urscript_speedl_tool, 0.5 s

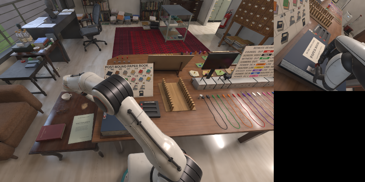R -228 690 492, 2 100 0, 100 -2 7, 0, tips 24 50 155, 26 81 156, 9 63 92, -14 60 82, -31 59 74. Base. Camera 802, 0 73 68, 100 0 0

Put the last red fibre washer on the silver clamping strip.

speedl(in_tool([0.000, -0.013, 0.013, 0.00, 0.01, 0.02]), a=5)
rq_move(255)
set_thumb([0.000, 0.000, 0.000])
set_index([-0.001, 0.001, 0.002])
set_middle([0.000, 0.000, 0.003])
set_ring([0.000, -0.002, 0.003])
set_little([0.000, -0.001, 0.002])
set_base([0.000, 0.000, 0.000])
